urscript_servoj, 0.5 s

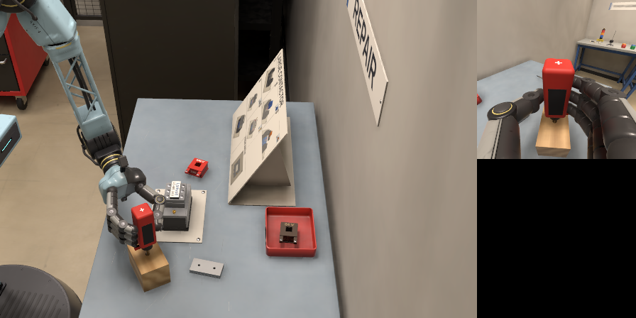R joints -12 34 3 137 69 -72 80, 639 -95 160, 60 -75 -27, -78 -62 1, 36, tips 0 -31 175, 30 28 178, 0 29 178, -30 28 178. Torso joints 514. Base. Camera 998 -977 1186, -11 75 -66, 99 16 1
servoj([-0.2173, 0.5916, 0.0567, 2.3929, 1.2114, -1.2640, 1.3999])
rq_move(194)
set_thumb([0.000, -0.031, 0.175])
set_index([0.030, 0.028, 0.178])
set_middle([0.000, 0.029, 0.178])
set_ring([-0.030, 0.028, 0.178])
set_torso([0.514])
set_base([0.000, 0.000, 0.0000])

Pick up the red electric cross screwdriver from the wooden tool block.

servoj([-0.2152, 0.4337, 0.0616, 2.4032, 1.2665, -1.2122, 1.2556])
rq_move(219)
set_thumb([0.000, -0.009, 0.168])
set_index([0.030, 0.017, 0.175])
set_middle([0.000, 0.017, 0.175])
set_ring([-0.030, 0.014, 0.174])
set_base([0.000, 0.000, 0.0002])
